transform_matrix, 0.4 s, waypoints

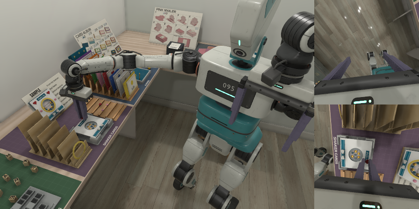R 511 -515 913, -1 1 -100, 35 -94 -1, 15. L 399 187 1218, 0 0 -100, 0 -100 0, 128. Base. Camera 874 231 1603, -61 -49 -62, -65 75 4
right matrix: 0.938 0.347 -0.009 0.511 0.347 -0.938 0.005 -0.515 -0.006 -0.008 -1.000 0.913; gripper: 0.015
left matrix: 1.000 0.001 0.001 0.399 0.001 -1.000 0.000 0.187 0.001 0.000 -1.000 1.218; gripper: 0.128
base: 0.000 0.000 0.000

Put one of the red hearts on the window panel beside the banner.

right matrix: 0.920 0.392 -0.004 0.563 0.392 -0.920 -0.001 -0.488 -0.004 0.000 -1.000 0.902; gripper: 0.011
left matrix: 1.000 0.001 0.000 0.399 0.001 -1.000 -0.001 0.187 0.000 0.001 -1.000 1.218
